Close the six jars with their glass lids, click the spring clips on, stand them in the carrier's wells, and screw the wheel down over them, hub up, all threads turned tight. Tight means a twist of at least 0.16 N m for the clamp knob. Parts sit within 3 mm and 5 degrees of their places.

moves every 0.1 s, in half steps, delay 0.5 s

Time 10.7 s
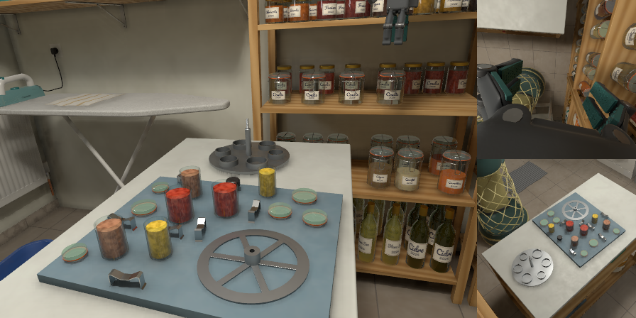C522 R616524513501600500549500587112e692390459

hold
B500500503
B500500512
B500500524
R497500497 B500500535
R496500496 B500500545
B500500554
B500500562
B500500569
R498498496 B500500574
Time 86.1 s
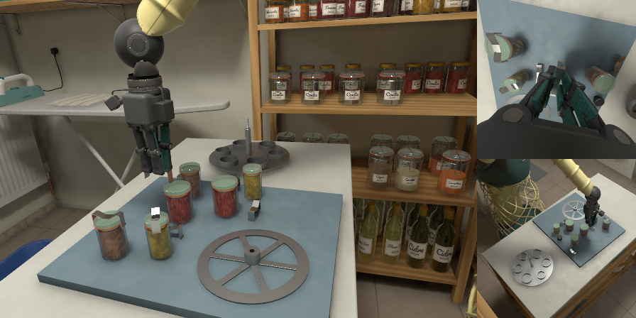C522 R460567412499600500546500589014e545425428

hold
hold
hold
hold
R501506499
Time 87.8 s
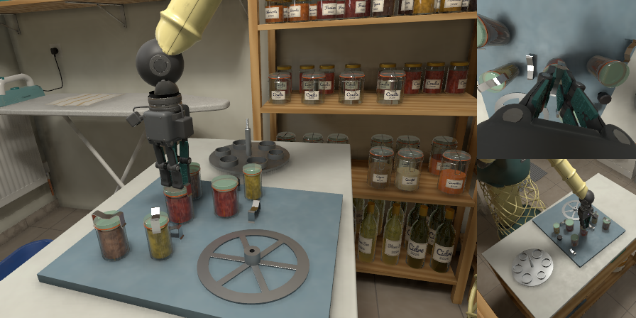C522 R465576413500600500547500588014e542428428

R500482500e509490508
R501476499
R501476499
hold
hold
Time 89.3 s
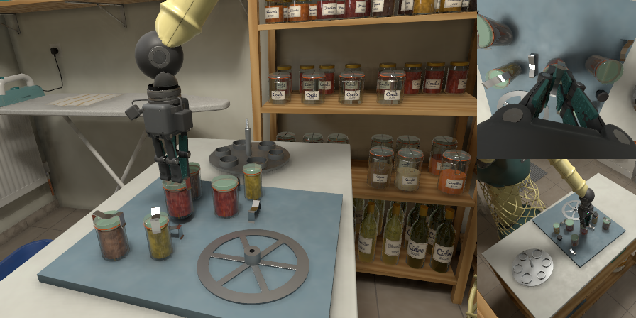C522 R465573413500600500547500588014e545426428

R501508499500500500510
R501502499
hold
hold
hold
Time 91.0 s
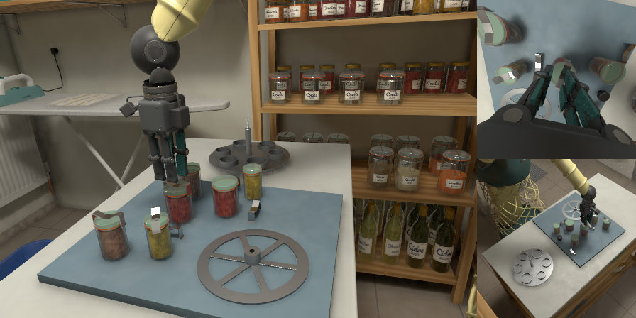C522 R463569408500600500542500591021e545425426

R500536492
R500524497
R500514500500498500500
R500506500
hold
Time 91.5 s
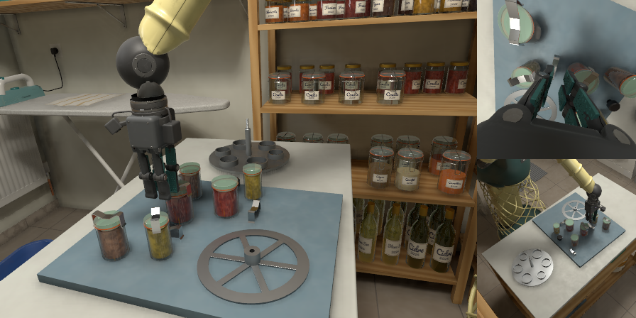C522 R460577398500600500531500595021e539432420

hold
hold
hold
hold
R500512497e495508503
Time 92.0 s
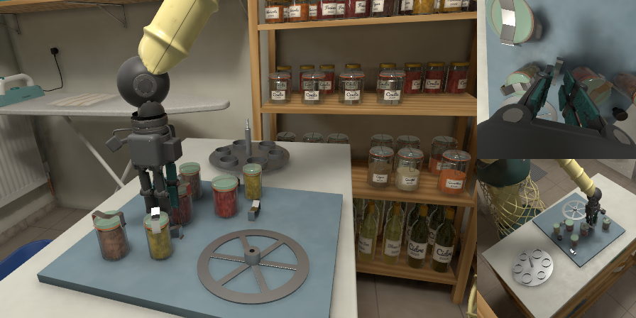C522 R460582398501600500530500595021e538435420

R500524497e490516502
R500538497e486524498
R500544497
R501536499
R500518500
R500506500
hold
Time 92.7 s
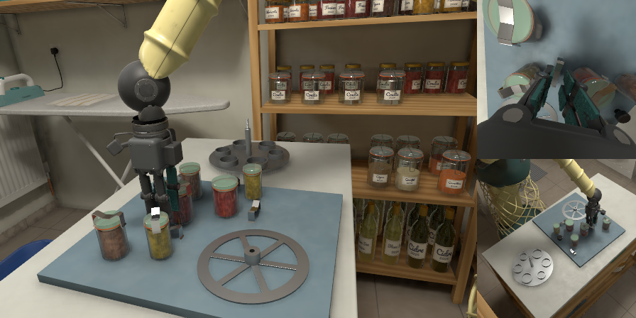C522 R460585397500600500530500595021e536438420

R500500500501500501480
hold
R501498499500500500500
hold
hold
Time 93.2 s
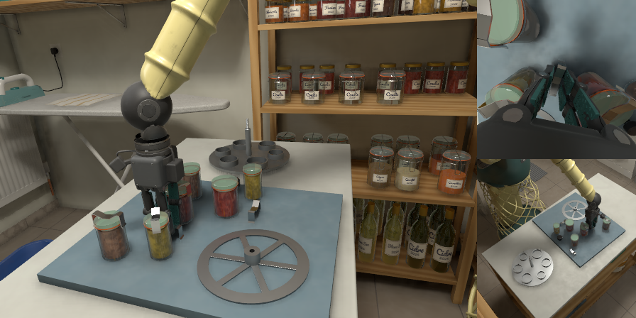C522 R460592397500600500530500595021e533442419

R500496500
R500488500
R501474501
R503460500
R506444502500502500500
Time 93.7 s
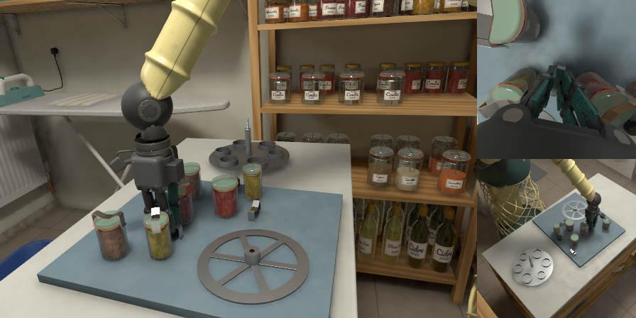C522 R460592397500600500530500595014e534441419

R512430508500504500500
R524422516500506500500
R537424525499510499500
R550438534499514499500e550440525
R562454542501518499500e550442525
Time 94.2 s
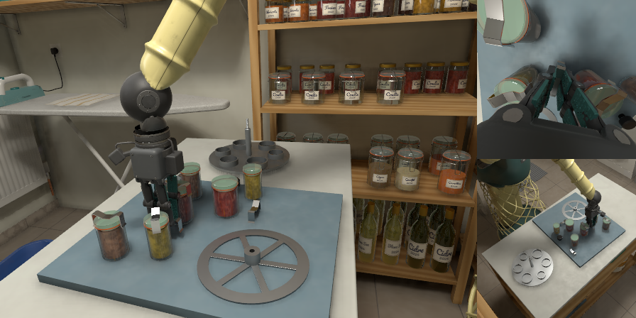C522 R460585397500600500531500595014e537435420

R569476546501520499500e545452519
R572494548499520499500
R566508543499518499500
R553512537501516499500
R538514526501512499500
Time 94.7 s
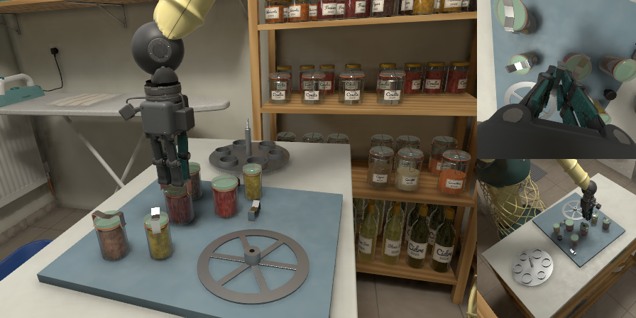C522 R470567404499600500539501592014e551418425

R526512515501508499500
R513508509
R504504504
R501502501
hold
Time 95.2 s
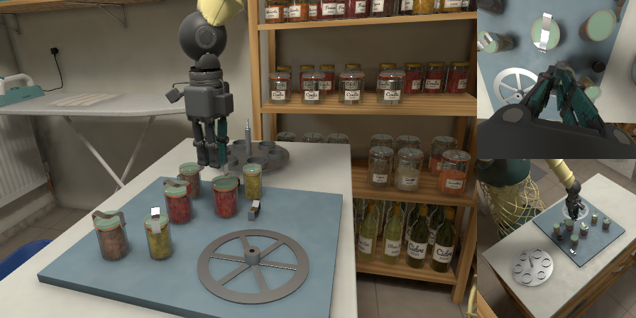C522 R487566415499600500554501584014e558412428

hold
hold
hold
R500508497
R501516499
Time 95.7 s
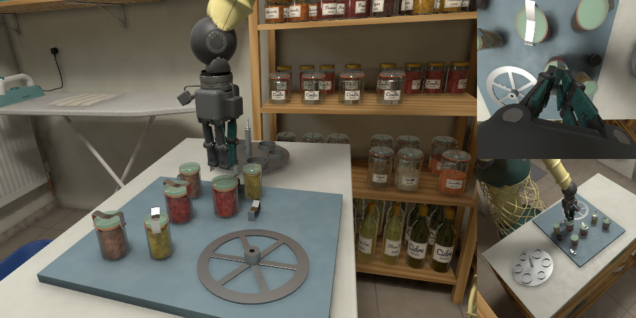C522 R490568417500600500556500583014e558412428

R500524500
R500528500
R500528500
R501526499
R501526499
R501524499
R501528499
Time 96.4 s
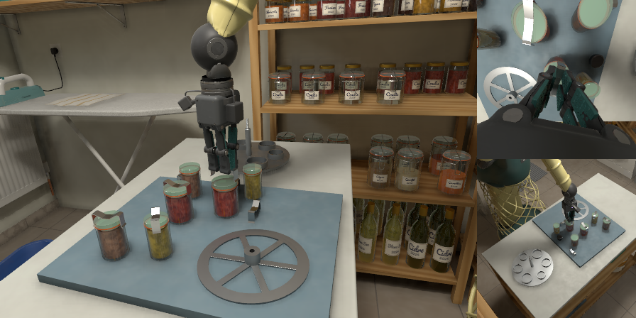C522 R490571417500600500556500583014e556413428

R501530499
R503524500
R503512500
R503496500
R501482499
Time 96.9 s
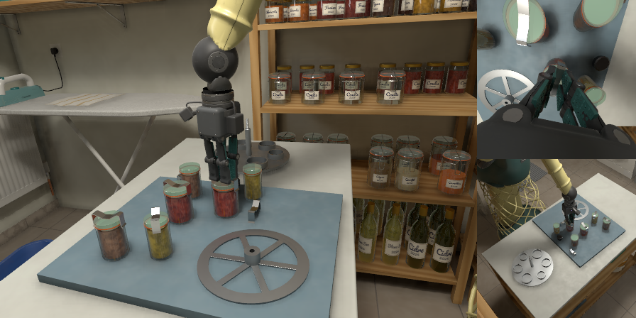C522 R490576417500600500556500583014e552417427

R501474499
R500476500
R500488500
R499494499
hold
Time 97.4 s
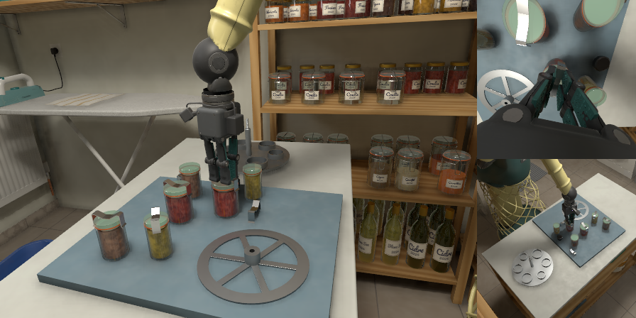C522 R490576417500600500556500583014e553416427

hold
hold
hold
R500502500
R500506500
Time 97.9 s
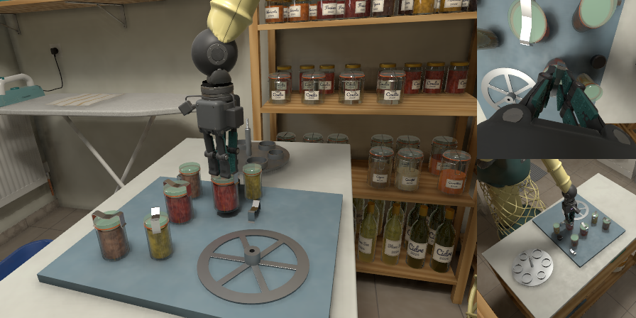C522 R490573417500600500556500583014e555414427

R500510500
R501514499
R503512500
R503508500500500500510
R500502500
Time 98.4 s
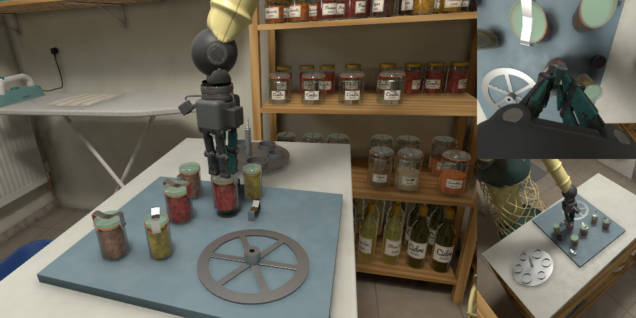C522 R490573417500600500556500583014e554415427

hold
hold
hold
R501496499
R501490499500502500500
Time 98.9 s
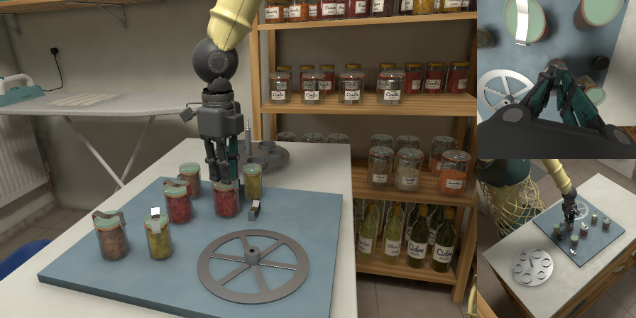C522 R490577417500600500556500583022e553416427

R503478500500506500500
R506470500500510500500
R508464497500518500500
R511462497500524500497e526474491
R512464495500530500500
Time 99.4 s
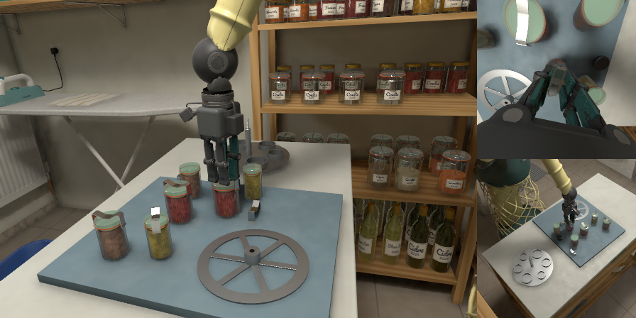C522 R490576417500600500557500582024e553416427

R515468498500534500500
R517476496500536500500
R517482496500538500500
R517486496500538500500
R517488496499538499500
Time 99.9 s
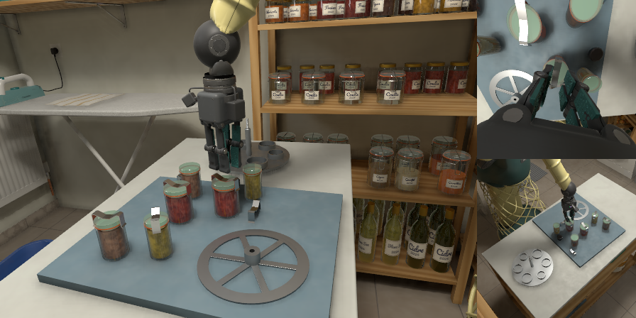C522 R492567417500600500569500572021e560409424

R517486496499538499500
R517486496500538500500
R517488496500540500500
R517488496500538500500
R517492496500538500500
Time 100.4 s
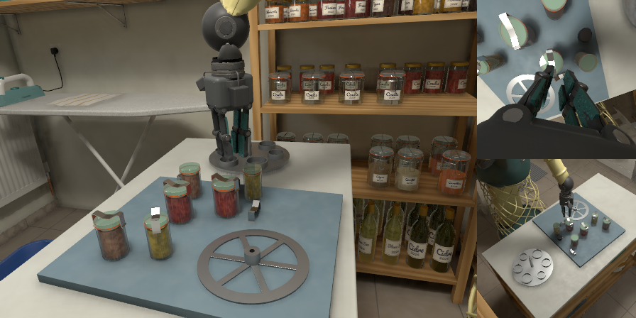C522 R496562416500600500590500544021e565405415

R517500496500538500500
R517516496500536500500
R514532496500532500500
R511552497500528500500
R510566498499522499500
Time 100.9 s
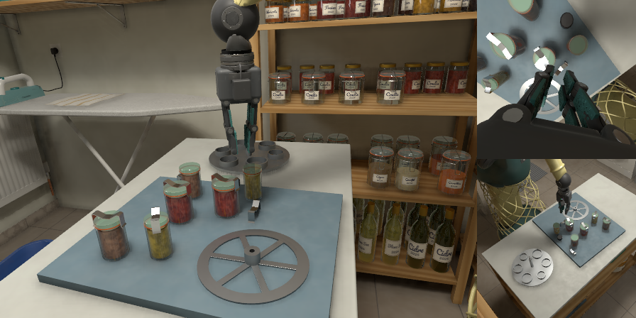C522 R500559415500600500599500512021e569402408

R507570498500516500500
R504566501500510500500
R503552500
R501536499500502500500
R501520499
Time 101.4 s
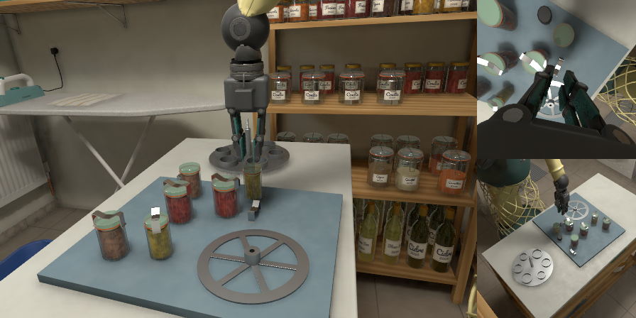C522 R505567414500600500597500477021e564407401

R500508500
hold
hold
hold
R501500499
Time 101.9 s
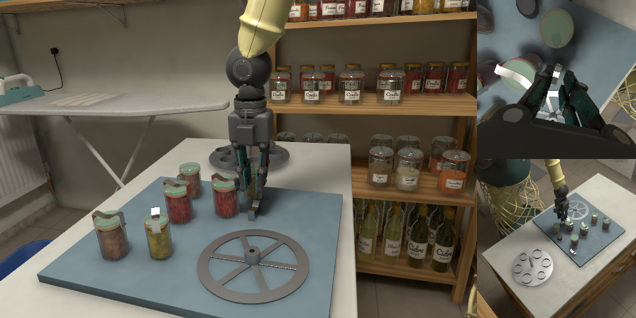C522 R506582414501600500595499470021e555415401

hold
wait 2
R501510501
R503524503500498500500
R501538501
R500546500
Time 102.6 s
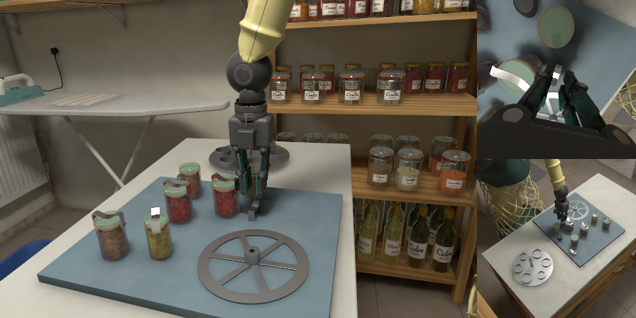C522 R506582414500600500596500470021e555415401

R500534500
R500518500
hold
hold
R500500500500498500479
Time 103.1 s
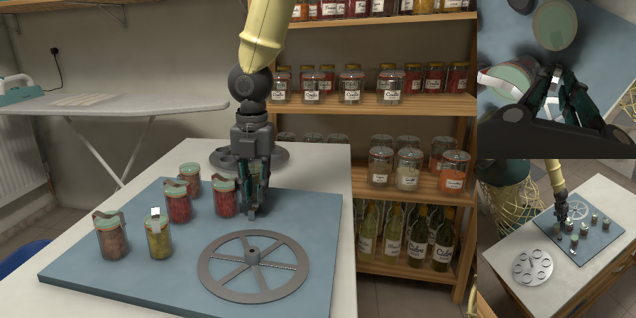C522 R506590414501600500596499471021e550420403

hold
hold
hold
R501498499
R501496499
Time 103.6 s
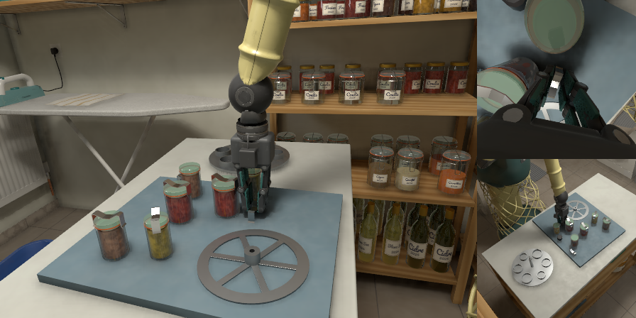C522 R506592414500600500596500472018e548422404

R500490500
R500478500e514484502
R500464500e524474500
R499446501e535464494
R496432502e545456492
R489420506500498500500
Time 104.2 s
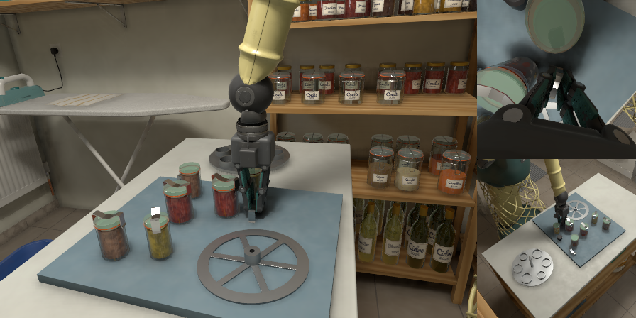C522 R506591414500600500596500472014e549421404

R482414514500494500500
R472420523500492500500
R459434531500490500500
R444454539500486500500
R435474546501484499500
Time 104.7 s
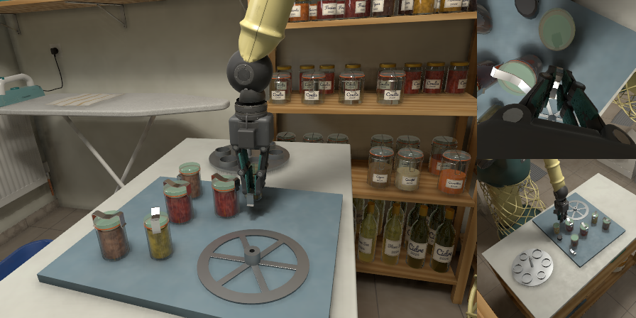C522 R505578415500600500596500472014e559411403

R427494552501482499500
R421510556501480501500
R425522554500480503500
R432526549500482503500
R444524541501486501500
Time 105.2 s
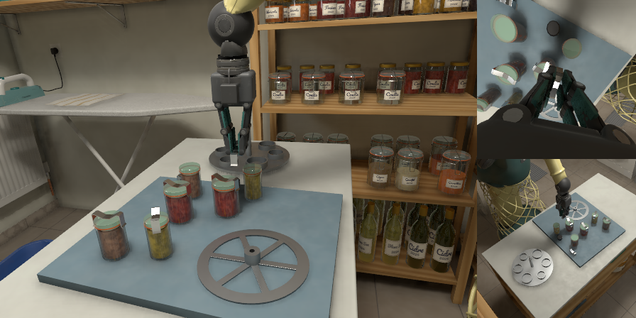C522 R494560423500600500598500482014e564407408

R455522532501490501500
R467518522501492501500
R480514514500494500500
R491508508
R496504502
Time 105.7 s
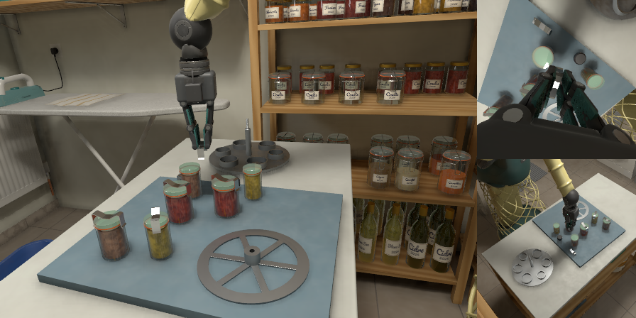C522 R474564437500600500600500500014e552417420

R499500499500500503500
R501500499
hold
hold
hold
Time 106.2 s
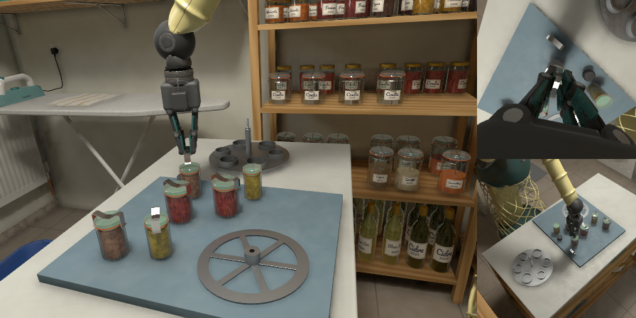C522 R468568442501600500600499505014e547422424

R500506500e496504507
R501516501e492508509
R501524501e489514506
R501528499e486516504
R501528499
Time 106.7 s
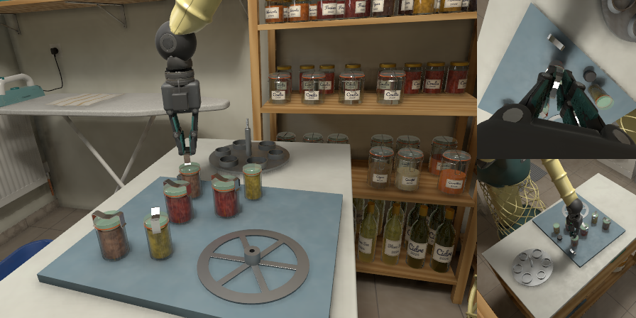C522 R468568442500600500600500505014e548422424

R500526500
R500526500
R501524499
R503528500
R503530500
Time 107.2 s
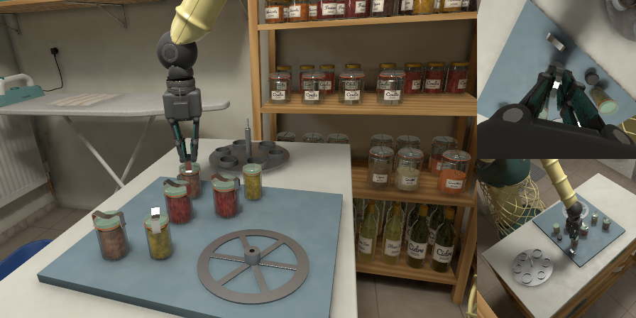C522 R468575442500600500600500505014e545425426

R503524500500500497500
R503514500
R503498500
R503484500
R501476499
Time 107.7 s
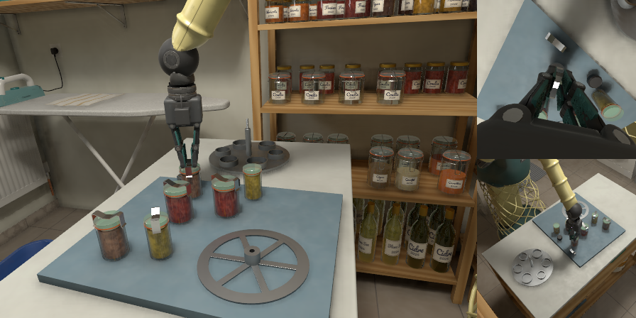C522 R468577442499600500600501505014e543427426

R500476500
R500486500
R499494499
hold
hold
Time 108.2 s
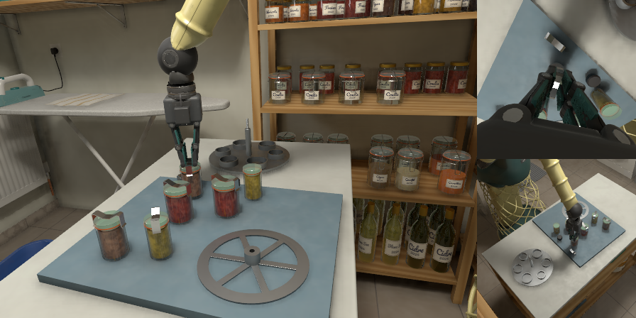C522 R468575442500600500600500505014e545425425

hold
hold
R501502501
R501506501
R501510499
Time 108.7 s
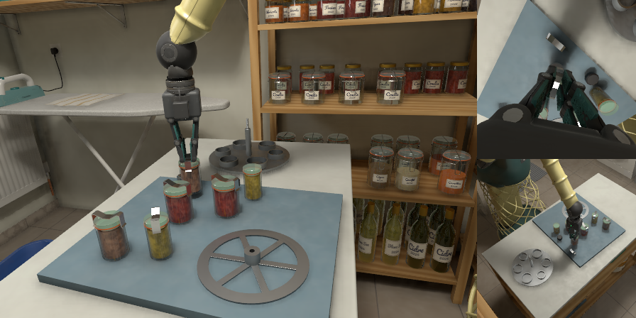C522 R468573442500600500600500505014e545424425

R500514497
R500512500
R500508500500500500510
hold
hold
hold
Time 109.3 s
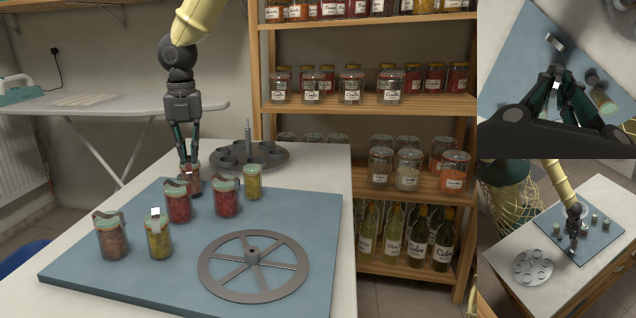C522 R468575442500600500600500505014e544426425

hold
R500498500
R500492500500498500500
R500486503500494500500
R499482504500488500500
R496478507500482500500
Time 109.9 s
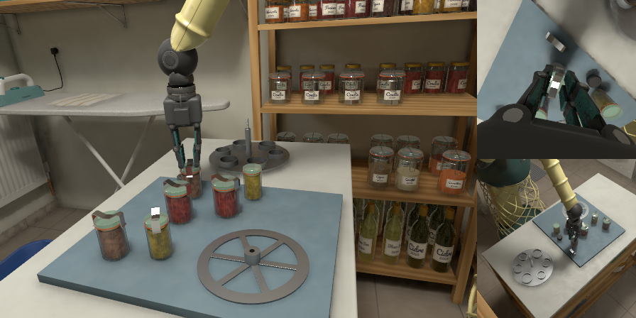C522 R468577442500600500600500505024e544427425

R495476509500478500503
R495476512500472500500
R495476514500468500500
R492478515500464500500
R491482516500464500500
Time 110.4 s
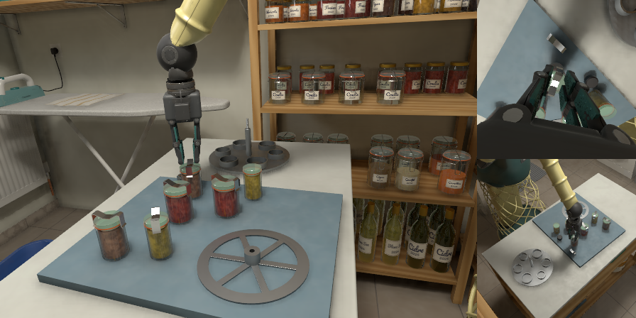C522 R468573443500600500599500514024e545425427

R491484516500464500500
R492482515500464500500e511498542
R494482516500464500500e511500539
R493484517500464500500e511500536
R492486515501462501500e508502536
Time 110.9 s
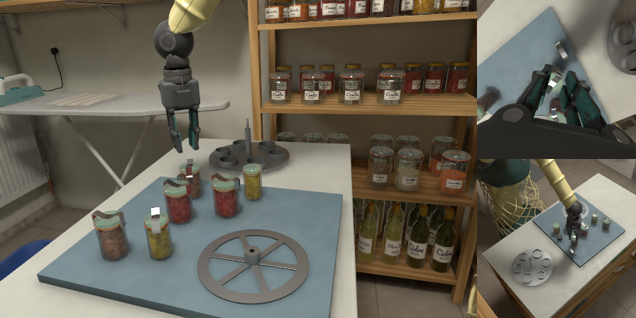C522 R466567447500600500590500544027e548422436

R491486516501462501500
R494494516500464500500
R494504516501466499500
R492522515501468499500
R492538512500470500500
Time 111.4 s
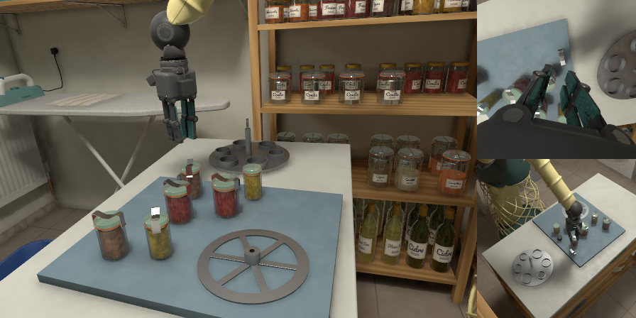C522 R463563452500600500569500572027e551422446

R495552509500476500500
R498562509500482500500
R497564503500488500500
R499560501500492503500
R499546501500496503500
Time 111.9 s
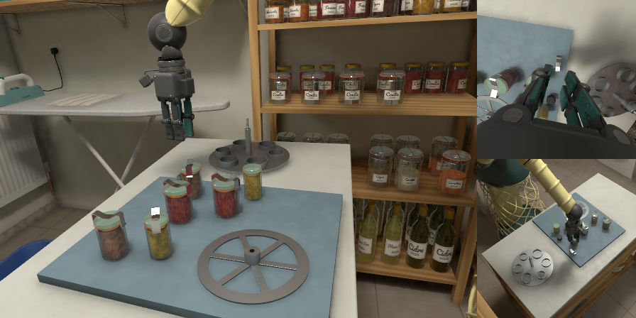C522 R461566456500600500542500591027e550427455

R500530500500498500500
R501516499
R501506499
hold
hold
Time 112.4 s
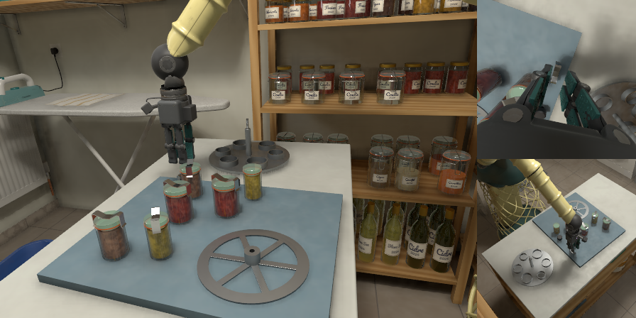C522 R461582457500600500532500595027e544437458

hold
hold
hold
R499508499
R499518499500498500500
R499528499
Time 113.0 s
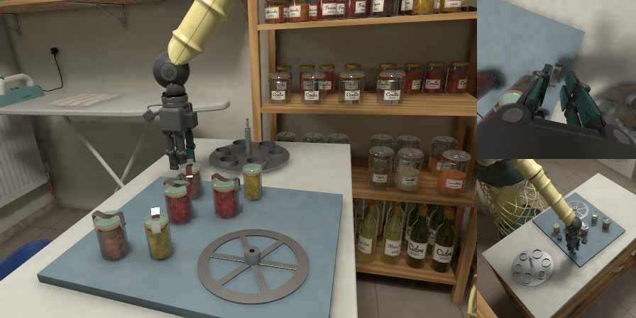C522 R461585457500600500532500595027e543438458

R499532499
R500524500e492518506
R500512500
R501504499
R501502499
hold
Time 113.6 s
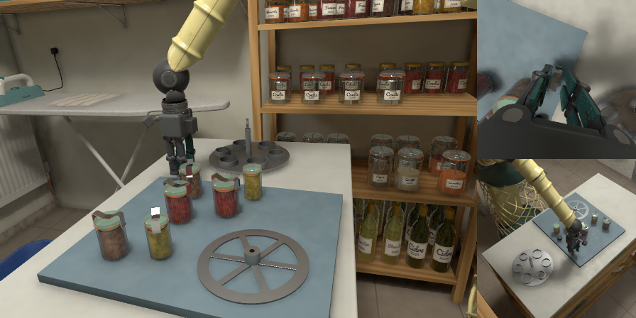C522 R460590457500600500531500595027e540442458

R500500500500500500473
hold
hold
hold
R500498500
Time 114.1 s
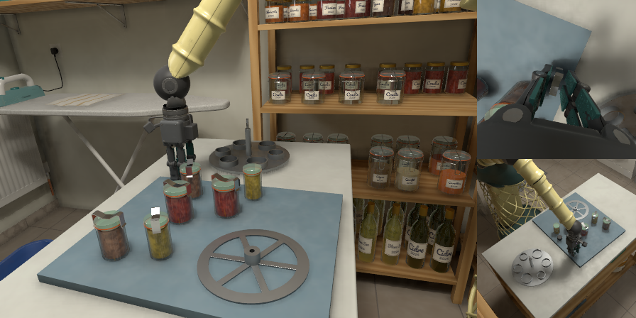C522 R460592457500600500531500595027e540444458

R500494500
R500488500
R501476499
R501462499
R504444498
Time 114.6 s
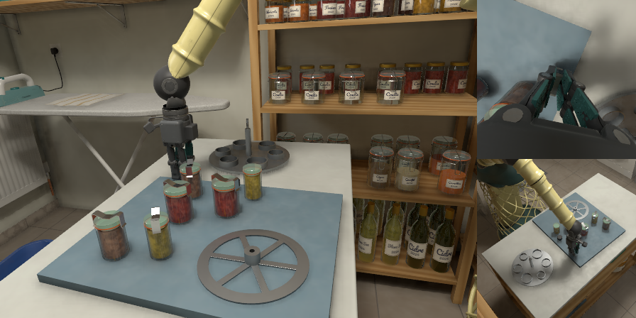C522 R460592457500600500531500595014e540444458

R507430495
R515416492500504500500
R522410487500508500500
R534418480500512500500e546436487
R548434473501514499500
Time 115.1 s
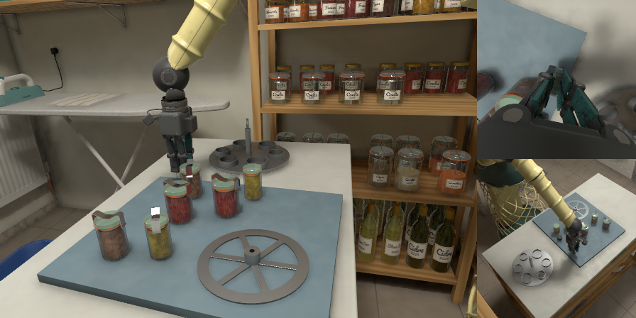C522 R461584457500600500531500595014e543438458

R562456467500520497500
R574476462499524499500
R582496456499526499500
R587510454501528499500
R585520455501528499500
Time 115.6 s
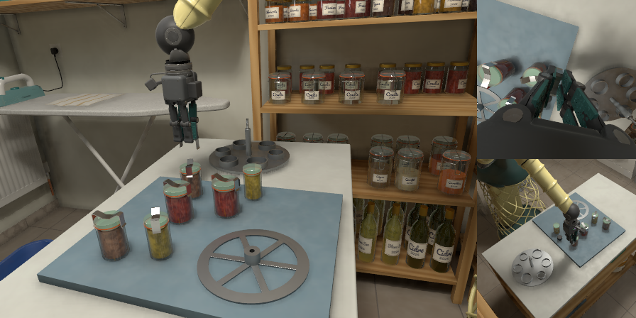C522 R468562453499600500539500592014e555421454

R578524457499524499500
R566524465499520499500
R552524474499518499500
R539520481499512499500
R525514487500508500500
